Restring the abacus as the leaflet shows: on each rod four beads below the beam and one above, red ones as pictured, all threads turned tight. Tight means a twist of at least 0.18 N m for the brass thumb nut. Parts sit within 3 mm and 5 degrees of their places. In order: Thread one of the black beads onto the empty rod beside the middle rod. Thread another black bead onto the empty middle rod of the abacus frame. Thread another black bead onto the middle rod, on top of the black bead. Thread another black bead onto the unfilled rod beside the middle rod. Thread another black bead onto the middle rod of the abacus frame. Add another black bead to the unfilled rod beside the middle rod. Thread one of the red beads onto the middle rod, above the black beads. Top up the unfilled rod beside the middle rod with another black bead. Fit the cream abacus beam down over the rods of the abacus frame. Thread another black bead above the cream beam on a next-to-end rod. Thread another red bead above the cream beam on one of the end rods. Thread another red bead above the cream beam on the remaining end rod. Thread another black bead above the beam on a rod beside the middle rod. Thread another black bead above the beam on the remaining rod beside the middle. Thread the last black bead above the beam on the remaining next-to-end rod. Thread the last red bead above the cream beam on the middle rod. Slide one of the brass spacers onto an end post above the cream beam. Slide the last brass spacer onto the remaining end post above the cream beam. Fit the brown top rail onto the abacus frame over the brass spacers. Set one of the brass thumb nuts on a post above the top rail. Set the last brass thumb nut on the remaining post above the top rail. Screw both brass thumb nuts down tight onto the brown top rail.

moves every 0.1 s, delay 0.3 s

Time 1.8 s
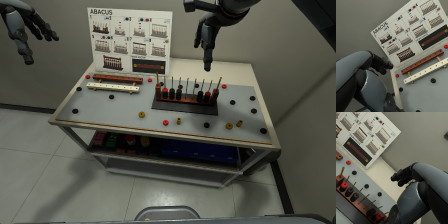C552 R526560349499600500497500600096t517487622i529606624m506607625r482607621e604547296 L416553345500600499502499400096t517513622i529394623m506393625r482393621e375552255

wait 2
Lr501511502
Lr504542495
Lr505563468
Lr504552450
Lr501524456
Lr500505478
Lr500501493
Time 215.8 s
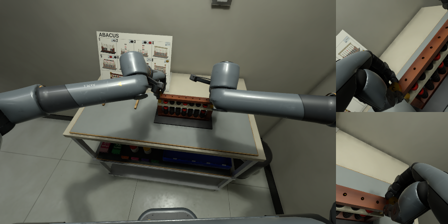C552 R548616358500600500546500589012t516532623i524557624m506565625r487541558e614556286 L491616365500600500454500411014t522469623i525436625m506441623r486458557e403563296

R504497498499498500500t500499500i500501500m500501500 L503497498500499500500t500501500i500499500
R503496498500496499500t500499500i500501500m500501500 L503496497500497500500t499501500i500498500m500498500
R503496498500491499500t500498500i500501500m500502500 L503496497500491500500t499501500i500498500m500497500
R503498498500484500500t500495500i501506500m500505500r500499501 L503497497500484500500t499505500i501494499m500494500r500501502
R503499498500479500500t500494500i501509499r500499504 L503499497500479500500t497506500i500496499m500493500r500501505
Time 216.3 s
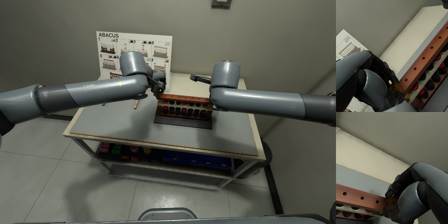C552 R548616358500600500544501590017t516530623i525559624m506567625r487541559e614556285 L491616365500600500456500410018t523471624i525434626m506439624r486458557e403563295

R502500498500475500500t500495500i501509499m500501499r500499505 L502500498500476500500t496504500i500498499m500493500r500502506
R499500499500473501500t500498501m500499500r500500506 L501501500500474500500m500495500r500502506e516505509
R498501500500474501500t500500501i500501501r500500504 L499502501500473500500t498500500m500498500r500501505
R499501500501477500500t500501500 L499502500501477501500m500501500
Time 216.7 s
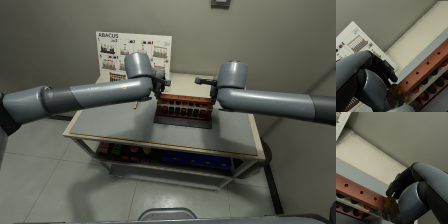C552 R549615358501600500525500597027t516525623i525566624m506571625r487541560e617553281 L492615365500600500475500403028t521475624i526430625m506432624r487458559e405565297

R500502500501481500500r500500501 L500503500500481501500m500502500
R500501500500489501500 L500502500500489500500r500500501
L500500500
R500499500
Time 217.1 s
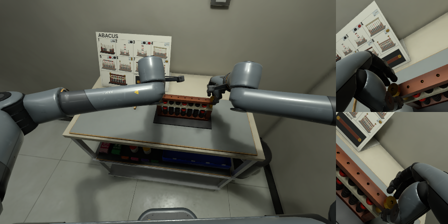C552 R548616358500600500487500599031t516523624i526570625m506570625r487540566e620550276 L491615365500600500512500401031t518477624i526430625m506428624r487460565e411568300

R501499499 L501500500
R501500499 L501500500
Rt500502501i500497500m500497500 Lt499497500i500503500m500502500
R500500500500501500500t500504501i499495500m500494500 Lt499495500i500505500m500504500
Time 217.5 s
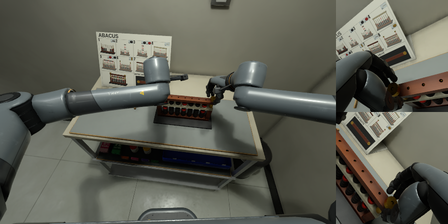C552 R548616358500600500478500597030t517524623i526570625m506570625r487540566e621549274 L492616365500600500522500402030t518477624i526430625m506430624r487460566e413569301

R500500500t500504500i499495500 L499500501500501500500i500505500m500504500
R500500500500501499500t500506500i499494500m500494500 L499500502t500495500i500505500m500504500
Rt500506500i499494500m500497500 L500500501500502500500t500496500i499505500m500505500
R500500500500503500500t500501500i499494500m500499500 L500500500500503500500t500501500i499505500
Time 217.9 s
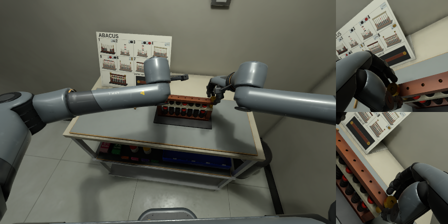C552 R549616358499600500478500598026t517525624i525567625m506567625r487540566e621549274 L492616365500600500522500402026t517474624i525432625m506432624r487460566e414569302

R500500500500505500500t500503499i500498500m500497499 L500500500500504500500t500498499i500502499m500500499
R500501500500508500500t501515495i500494497m500491496r500500499 L500500500500508500500t501486496i499507498m500504498r500500499
R500501499500511500500t503527490i499489495m500486494r500500497 L500500499500511500500t503473491i499512496m500509496r500500497
R500500499500513500500t505534486i499485494m500483492 L499499499500513500500t504467486i499516494m500514494
